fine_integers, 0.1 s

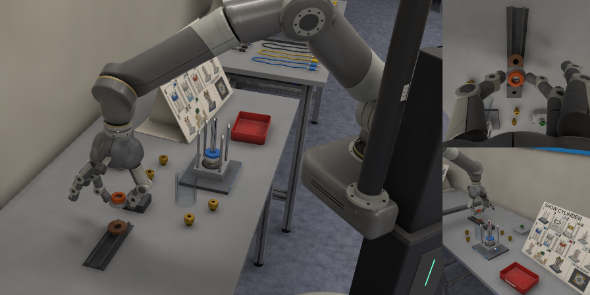R 275 592 102, 3 3 -100, 72 69 5, 39, tips 0 -33 176, 30 97 175, 0 29 178, -30 99 175. Base. Camera -653 909 824, 72 -46 -51, -51 -86 6
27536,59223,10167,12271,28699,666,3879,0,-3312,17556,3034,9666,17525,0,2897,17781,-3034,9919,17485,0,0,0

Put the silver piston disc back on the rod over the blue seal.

28511,56408,15243,12304,28697,624,2416,0,-2127,17253,3034,9466,17608,0,1119,17275,-3034,9954,17476,11,2,3
